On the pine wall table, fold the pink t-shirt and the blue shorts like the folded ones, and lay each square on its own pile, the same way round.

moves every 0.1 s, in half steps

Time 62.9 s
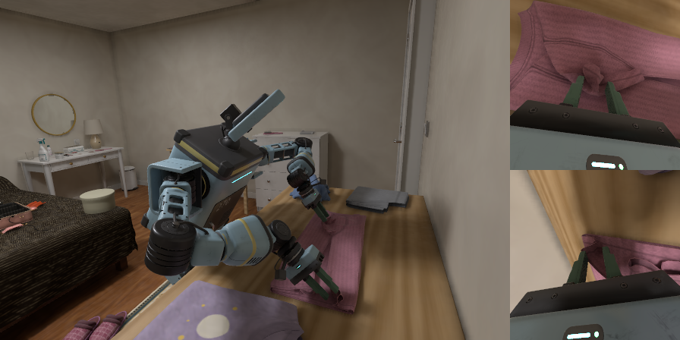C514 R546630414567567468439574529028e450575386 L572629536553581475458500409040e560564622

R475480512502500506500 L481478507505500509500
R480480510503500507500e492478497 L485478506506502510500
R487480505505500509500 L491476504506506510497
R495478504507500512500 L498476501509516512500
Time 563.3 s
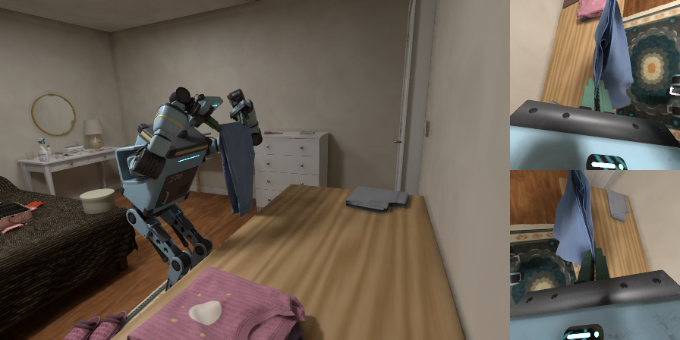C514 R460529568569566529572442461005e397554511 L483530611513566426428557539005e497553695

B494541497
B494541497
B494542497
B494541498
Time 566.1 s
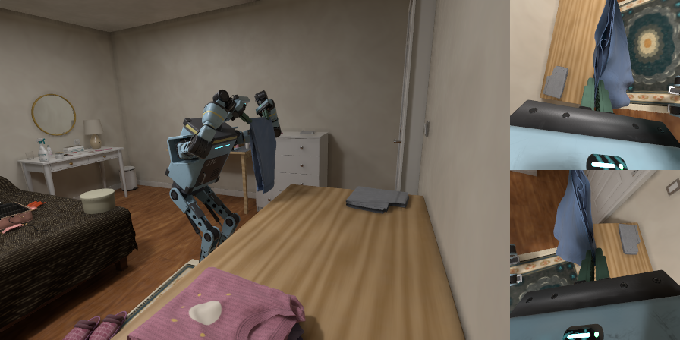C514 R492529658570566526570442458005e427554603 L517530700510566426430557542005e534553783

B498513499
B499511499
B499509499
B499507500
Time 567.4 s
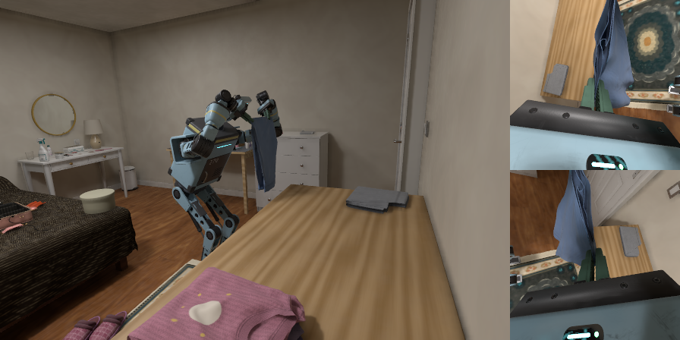C514 R494529663570566526570442458005e429554609 L519530705510566426430557542005e537553788

hold
hold
hold
hold
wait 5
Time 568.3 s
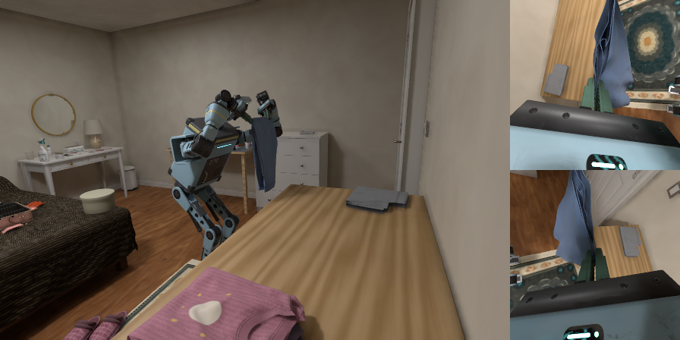C514 R494529663570566526570442458005e429554609 L519530705510566426430557542005e537554788

R500512500 L500512500
R502526499501500502500 L500526500501500502500
R502536499 L502536499
R504540499501500504500 L504538500501500504500
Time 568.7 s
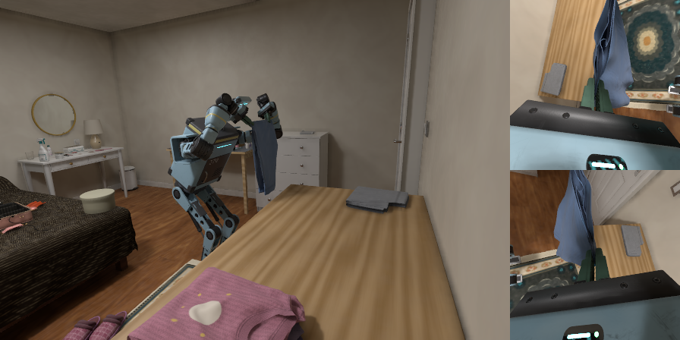C514 R494535663570567526571443458005e428557608 L519536705509567426429557542005e537557790

R504544499 L504542500
R504546499503500503500 L504544499503500503500
R504548499503500503500 L506548498503500503500
R505550496501500504500 L506552498501500504500
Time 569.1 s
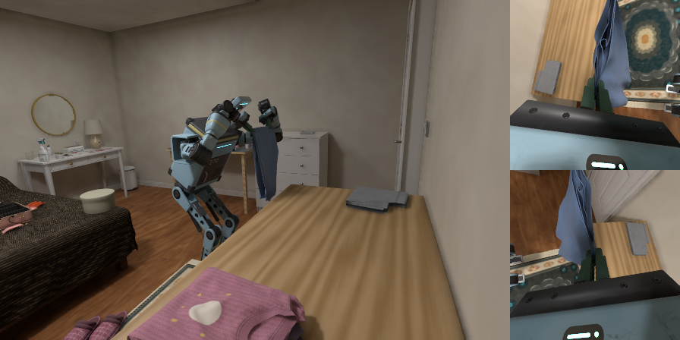C514 R496545663568568528572446457005e426564607 L520546705508568427428554543005e538564792

R509554496501498504500 L508554499501500504500
R509558496503498503500 L510556498501500504500
R509560495503500503500 L511558496503500503500
R510560494502500506500 L511558496503500503500
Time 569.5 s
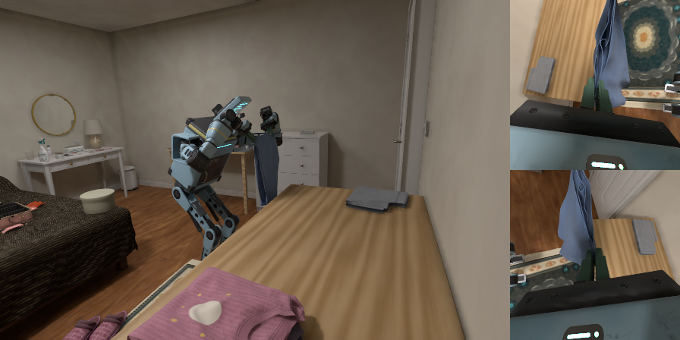C514 R498558662566569529573448456005e423573605 L523558704506569428426552544005e538572796

R512562493502500506500 L511560496502500506500
R514562492502500506500 L515562494502500506500
R515562494 L515564494502500506500
R515564494503500503500 L515562494503498503500
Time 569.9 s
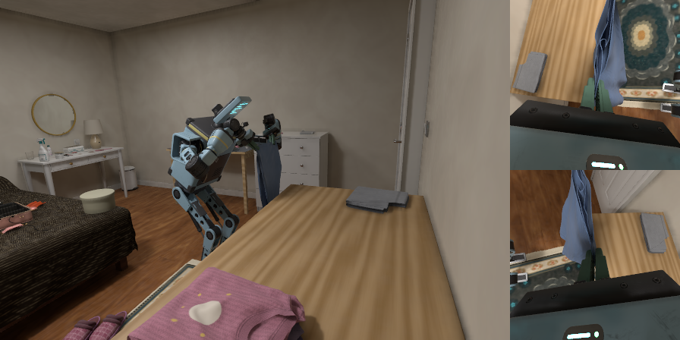C514 R501572660564571530575451456005e420581605 L526572703503571429424548545005e537581799

R514564492504500505500 L517562494503498503500
R516564492504500505500 L519562493502500506500
R520564490502500506500 L521564492502500506500
R522566490502500506500 L522564491503500503500
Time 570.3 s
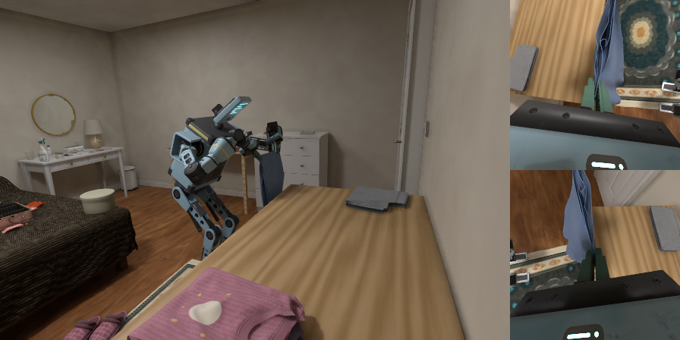C514 R505586659561572532577455455005e418589606 L530586701502572431423545545005e535589802

R522564490502500506500 L522564491503500503500
R524562489 L524562491502500506500
R527558487503500503500 L528560489502500506500
R529556487504500505500 L529556487502500506500
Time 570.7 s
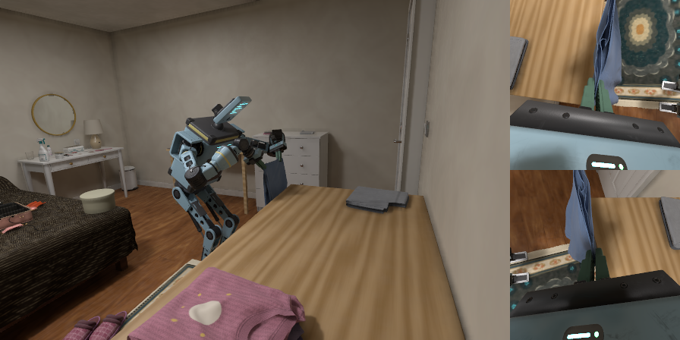C514 R511599656559573534579459454005e417595608 L535599698499574432421541546005e532596803

R528552485502500506500 L529550487
R530546484501500504500 L531544486503500503500
R530538484501502504500 L531538486504500505500
R532534483501502504500 L533534485
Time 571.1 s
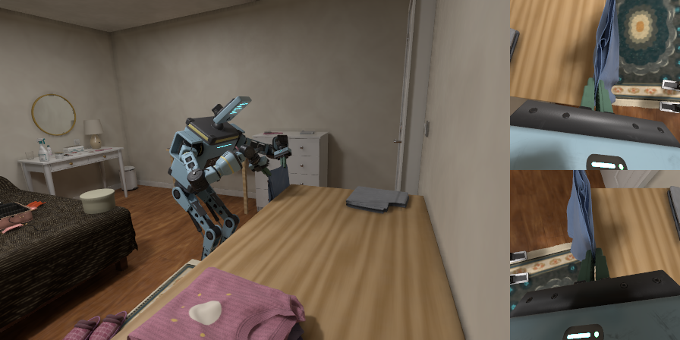C514 R517608653556575535580462453005e419599610 L542609695496575434420537547005e531599801

R534530483501500504500 L535528485501500504500
R535526480504500505500 L536524482501500504500
R537520479 L538520481503500503500
R539518479501500504500 L540518480503498503500
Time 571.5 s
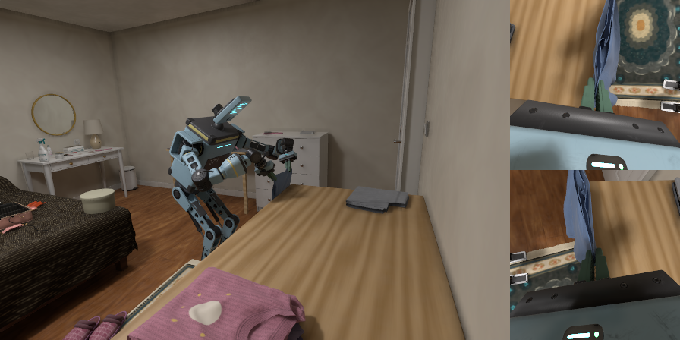C514 R525614649554576537581465453005e424601613 L550614691494576435419534548005e531600796

R539516479 L540516482501498504500
R537514479501500504500 L540514480
R535512480 L538512481501500502500
R533510481501502502500 L534508483503500501500
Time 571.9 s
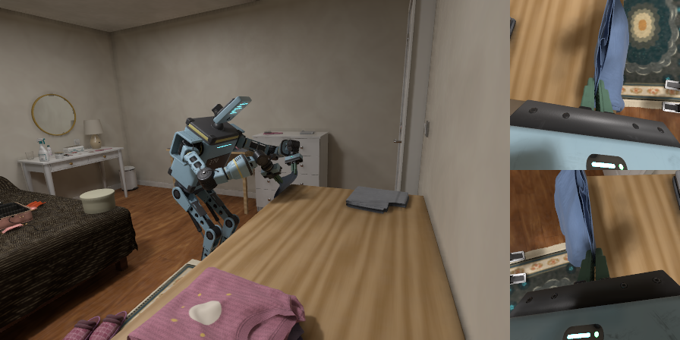C514 R534617645552577538582468453005e431600616 L558618687492576436418532548005e532600789

R531508481501502502500 L530506484503500501500
R526506484 L527504487501498502500
R516502492501500502500 L517502494
R505500496 L507498497
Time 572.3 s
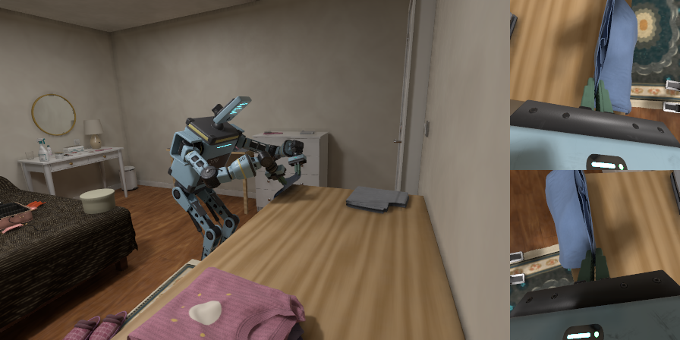C514 R538618642551577538582469452005e435598618 L563618684492577436418531548005e532598784

L502498499
hold
hold
hold
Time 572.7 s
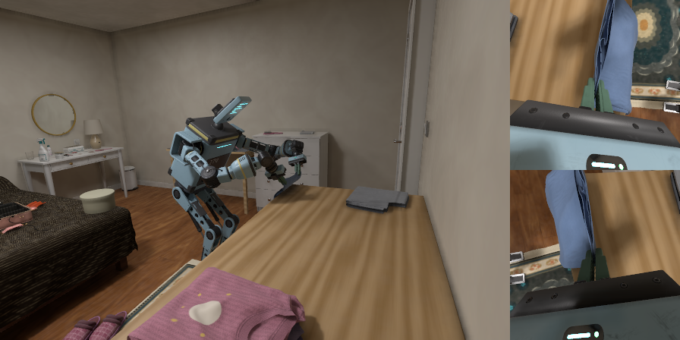C514 R538618642551577538582469452005e436598618 L563618684492577436418531548005e532598784

hold
hold
hold
hold
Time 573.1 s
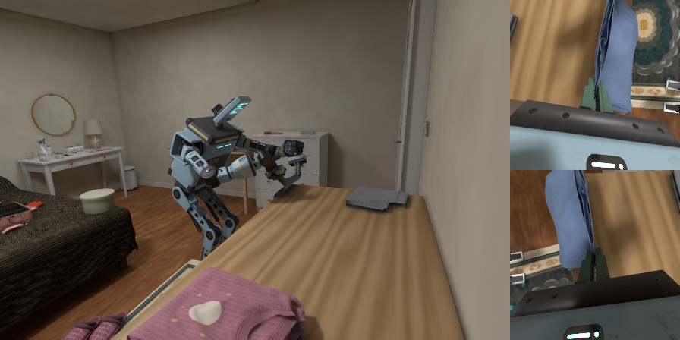C514 R538618642551577538582469452005e436598618 L563618684492577436418531548005e532598784

hold
hold
hold
hold
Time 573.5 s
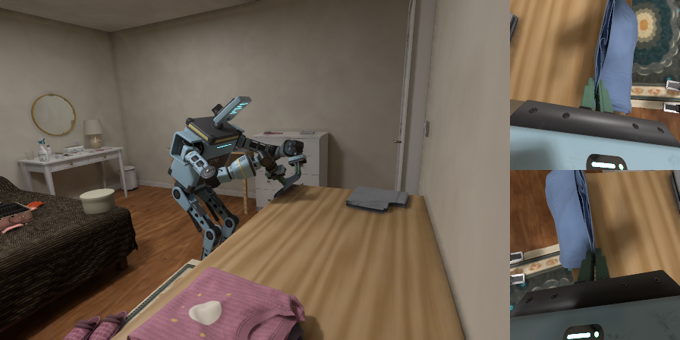C514 R538618642551577538582469452005e436598618 L563618684492577436418531548005e532598784

hold
hold
hold
hold
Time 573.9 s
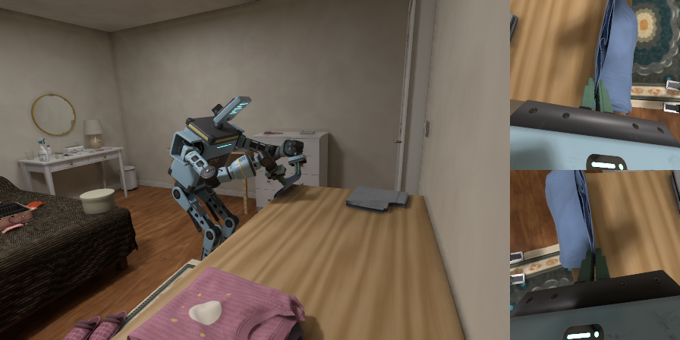C514 R538618642551577538582469452005e436598618 L563618684492577436418531548005e532598784

hold
hold
hold
hold
hold
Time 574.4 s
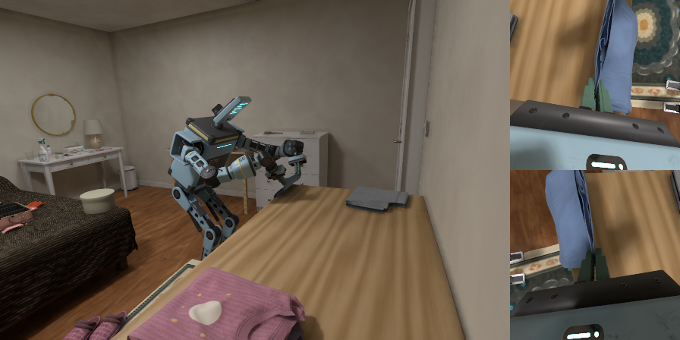C514 R538618642551577538582469452005e436598618 L563618684492577436418531548005e532598784

hold
hold
hold
B504500500
B513500500
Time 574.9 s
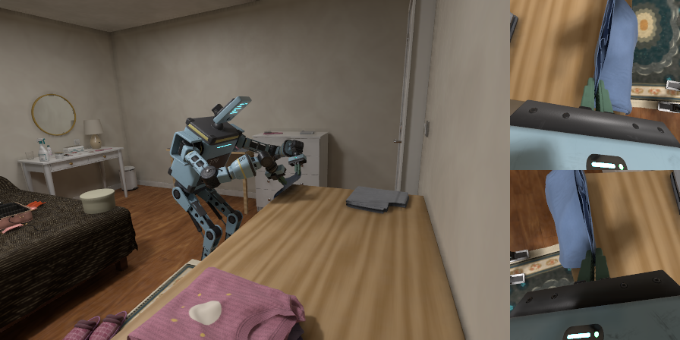C514 R538618642551577538582469452005e436598618 L563618684492577436418531548005e533598784

R501502497 B524500500
B535501500
B544501500
B552501500
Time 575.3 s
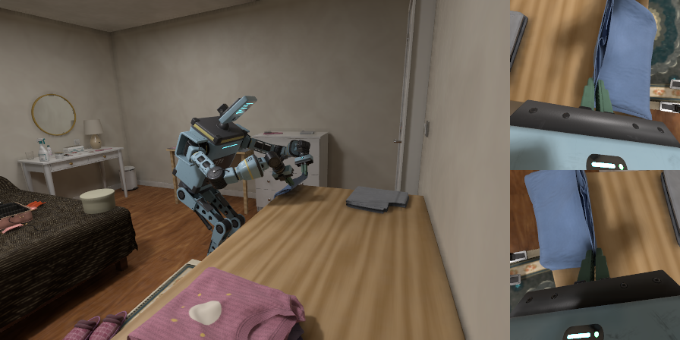C514 R550618635551577538582469452005e448598611 L575618677492577436418531548005e545598777

B558501500
B563501499
B566501499
B568502500
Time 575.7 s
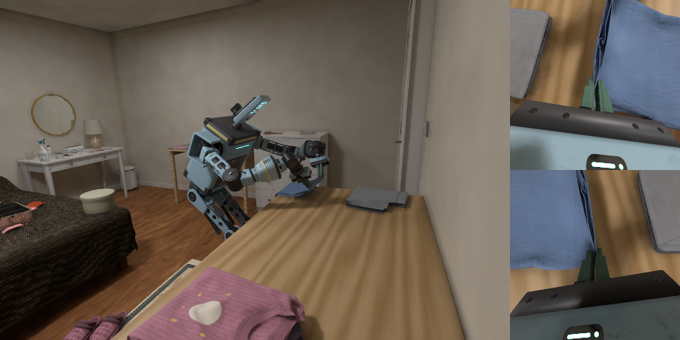C514 R573618622551577538582469452005e471598598 L598618664492577436418531548005e568598764

B567502500
B564501500
B560501500
B554501500
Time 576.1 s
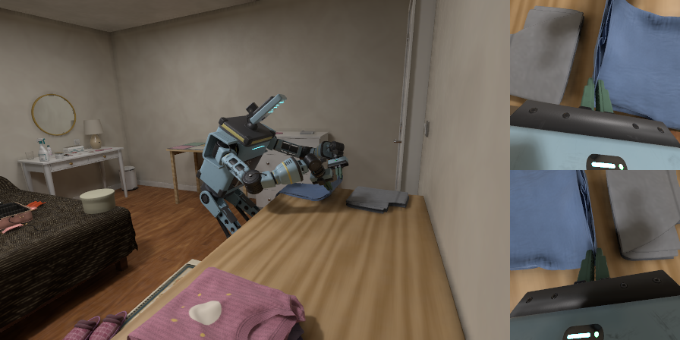C514 R598618608551577538582469452005e496598585 L623618650492577436418531548005e592598750

B546501500
B537501500
B528501500
B518500500
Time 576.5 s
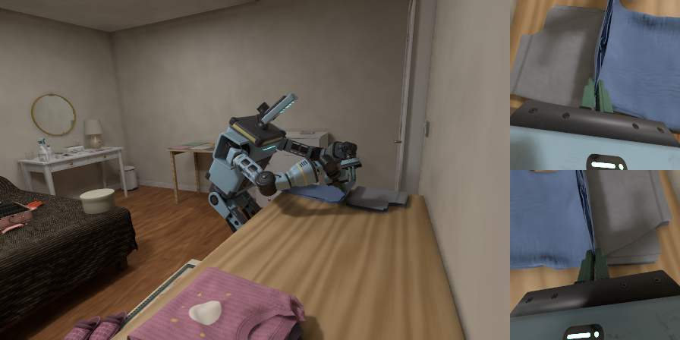C514 R613618600551577538582469452005e510598576 L638618642492577436418531548005e607598742

hold
hold
hold
hold
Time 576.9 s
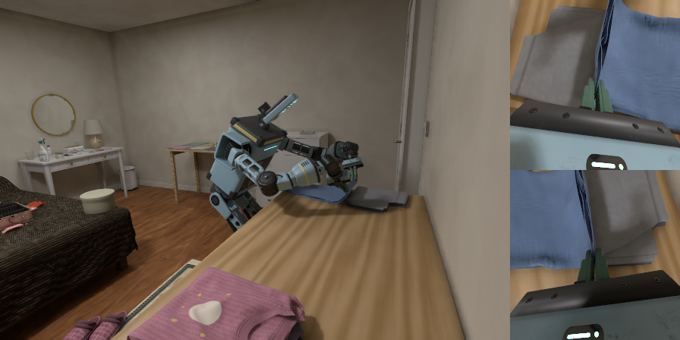C514 R614618599551577538582469452005e512598575 L639618641492577436418531548005e609598741

hold
hold
hold
hold
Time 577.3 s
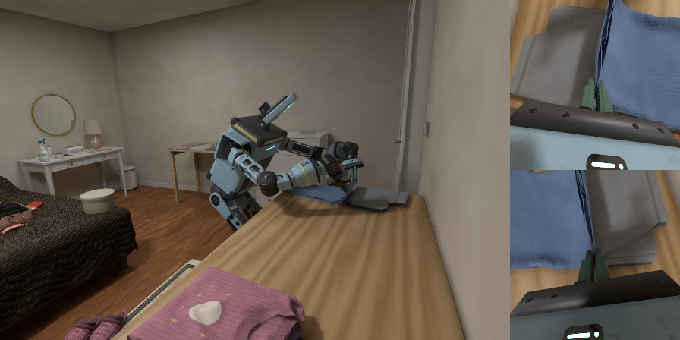C514 R614618599551577538582469452005e512598575 L639618641492577436418531548005e609598741

hold
R500500500 L500500500
R498500501 L498500501
R494500502 L495500504 B502500500
R493500503 L493500505 B504500500
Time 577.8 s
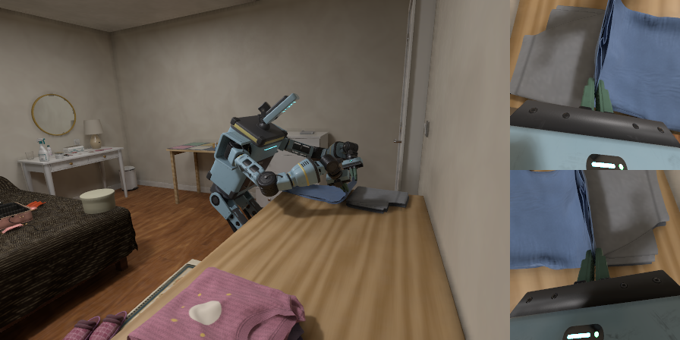C514 R614618599551577538582469452005e512598575 L639618641492577436418531548005e609598741

R491500505 L491500505 B506500499
R490500506 L490500508 B507501499
R486500508 L486500509 B508501499
R483500511 L483500511 B510500500
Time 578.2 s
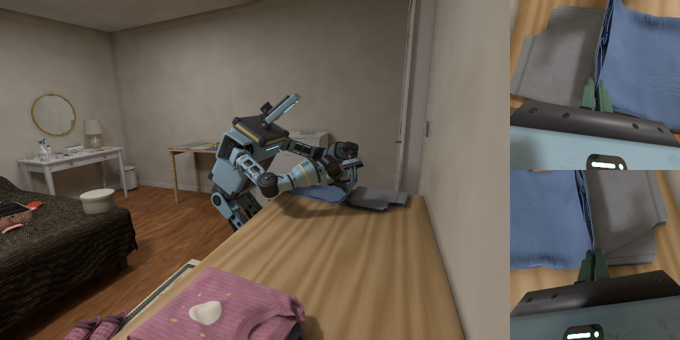C514 R614618599552577538582469452005e512599573 L639618641492577436418531548005e611599742

R481500512 L481500512 B511500499
R479500512 L479500512 B512501499
R478500515 L478500515 B513501499
R476498516500498500500 L477500518 B514501499
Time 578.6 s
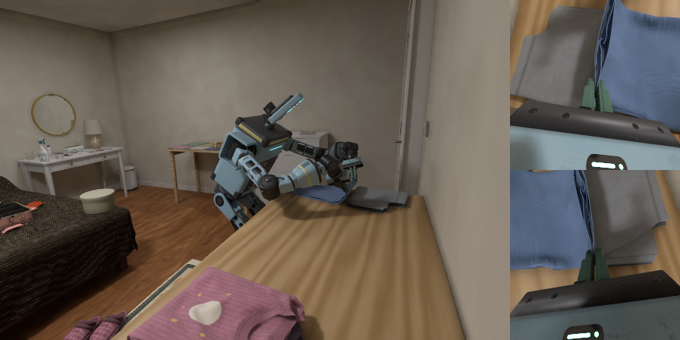C514 R614618599552577537582469451005e513601569 L639618641492577436418531548005e616601744

R475500514 L474502516 B515501499
R473502514 L473500514 B516501499
R473500519 L472500517500498500500 B516500499
R472498517 L473500519 B516500498
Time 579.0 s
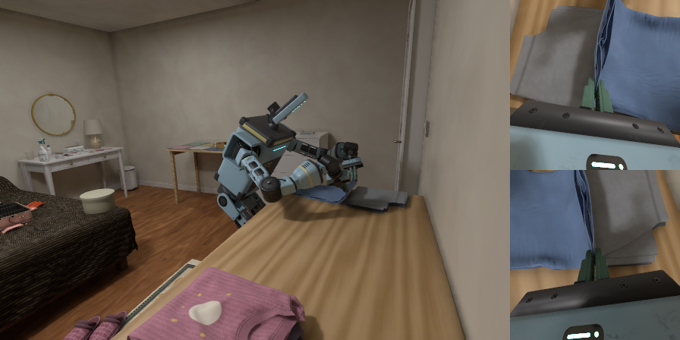C514 R614618599552577537582469452005e514602564 L639618641492577436418531548005e621602745

R470500516 L470500518 B517501498
R472500517 L472500517 B517501499
R475500518 L472502517501500502500 B517501499
R472500517503498501500 L472500517 B516501499
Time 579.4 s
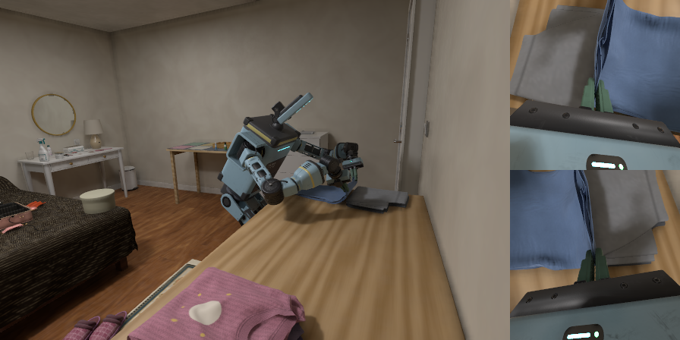C514 R614618599552577537582469451005e515603559 L639618641492577436418531548005e626603746

R472500517 L472498517 B516501499
R474500516 L474500516 B515501499
R476500516 L476500516 B514501499
R476500516 L476500516 B513500499
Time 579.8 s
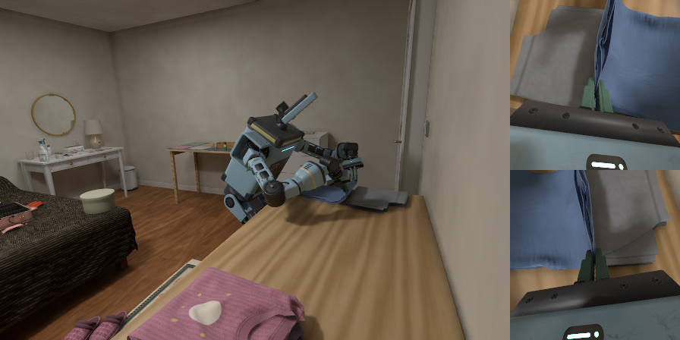C514 R614618599551577538582469451005e517604555 L639618641492577436418531548005e631604747

R477498513 L478498515 B513500499
R481500512 L481500512 B512501499
R485500510 L482500509 B510501499
R486500509 L485500510 B509500499
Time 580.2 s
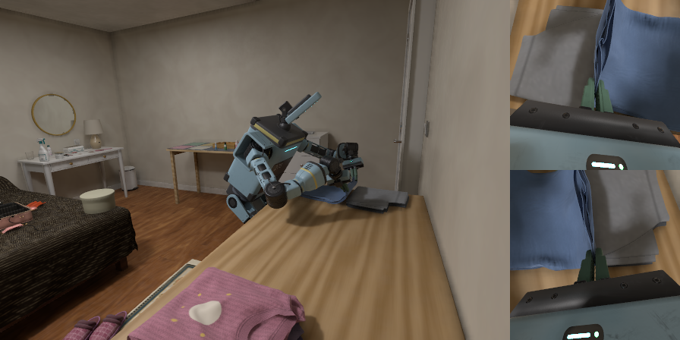C514 R614618599552577538582469451005e518605552 L639618641491577436418531549005e635605747

R486498508 L486498509 B508500499
R489500504500498500500 L490500506500498500500 B506500499
R493500505 L493502505 B504500500
R495498504 L495500504 B503500500
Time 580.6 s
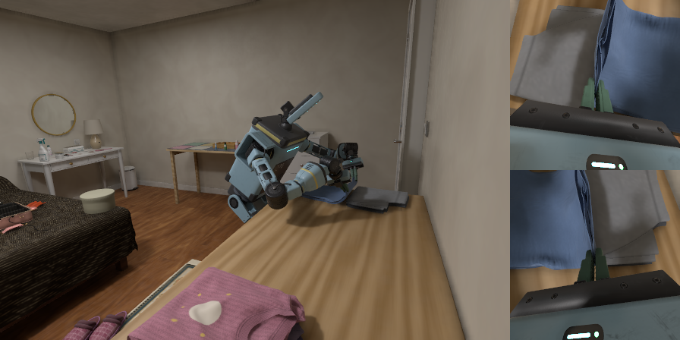C514 R614618599551577538582469452005e519605550 L639618641492577436418531548005e637605747

R496498501
hold
hold
R504484499 L506484498
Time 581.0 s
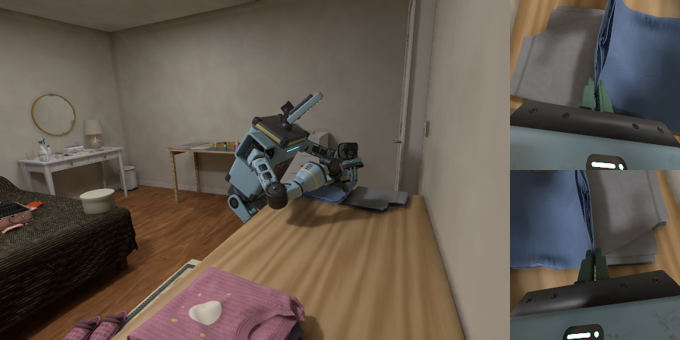C514 R614618598551577538582469452005e519605550 L639618641492577436418531548005e638605747

R511470496501500502500 L513470495501500502500
R516460492501502504500 L517460494
R516458492 L519458493501502502500
R518456491501502502500 L522456490503502501500
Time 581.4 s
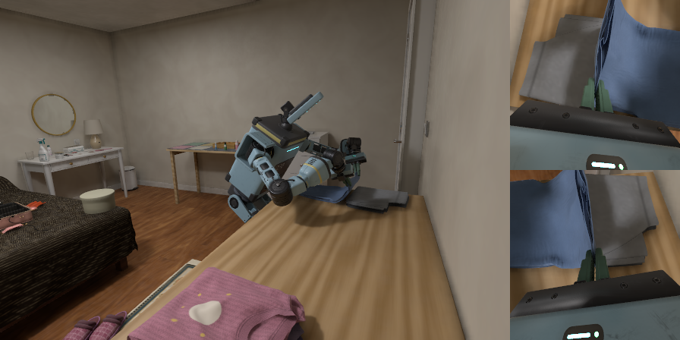C514 R617609597550577538582471451005e524601550 L643610639490577437418530549005e640601743

R522458490503502501500 L524456489503502503500
R525460488503502503500 L527460487
R527464487501502504500 L529464487501502504500
R528470485501502504500 L531468486501502504500
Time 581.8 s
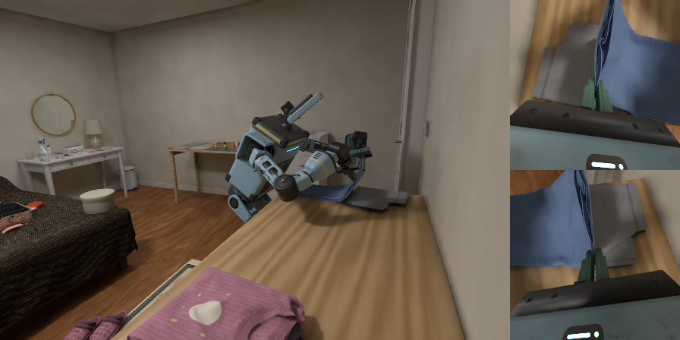C514 R623601594549578539582473449005e531597550 L649601636487578439418527551005e643596737

R528476485501502504500 L533476485503502503500
R530484484502502506500 L534486483504502505500
R534494483505502507500 L538494481505500507500
R537510479508502510500 L540508480506500510500
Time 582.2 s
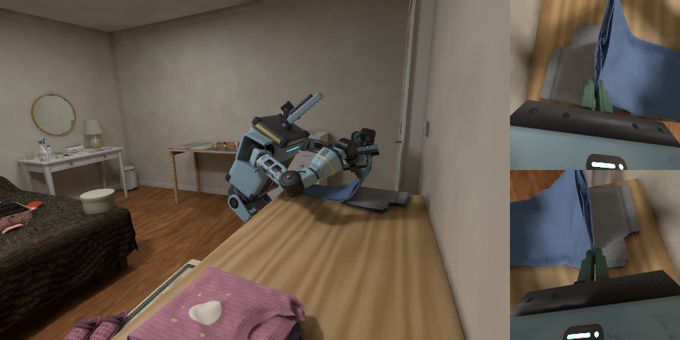C514 R630599591546579541583479448005e537593552 L656599632483579441418521552005e645592730

R536524477509502514500 L541522478509500514500
R536534476508502516500 L540534476510500515500
R536540476508502516500 L538540477510502515500
R532542477510502515500 L535542480510500515500
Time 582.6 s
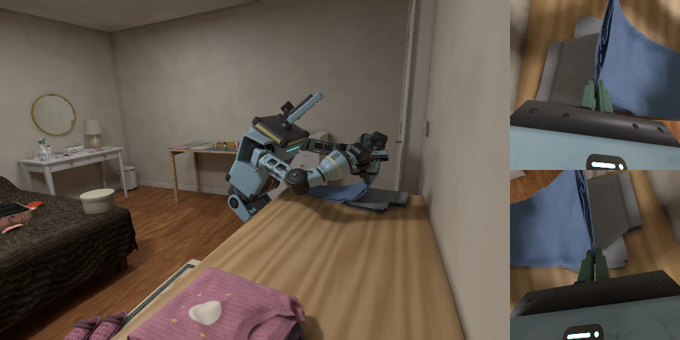C514 R637606586537581546584492446005e545592557 L664606627473580447417508555005e645591720

R529542480510502515500 L530542482510500515500
R525544482511502517500 L527540486510500515500
R520544486511502517500 L523540487513500517500
R518542487509502518500 L520542490513498517500
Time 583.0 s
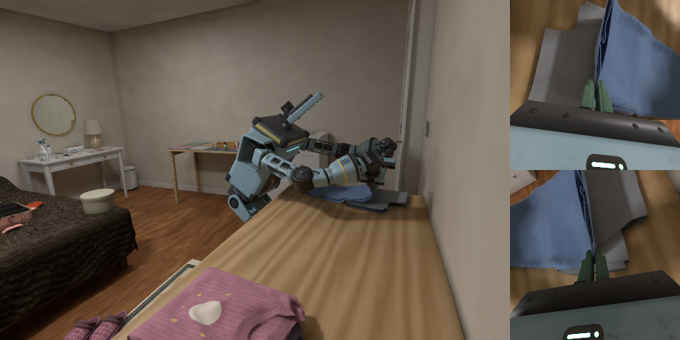C514 R643615583527580553583508445005e552591562 L669616624462580454417492555005e643588709

R515540488508500516500 L518540491510498515500
R511538489510500515500 L515538494509500514500
R509536490508500514500 L512534493509500512500
R508530493506500510500 L511530496508500510500
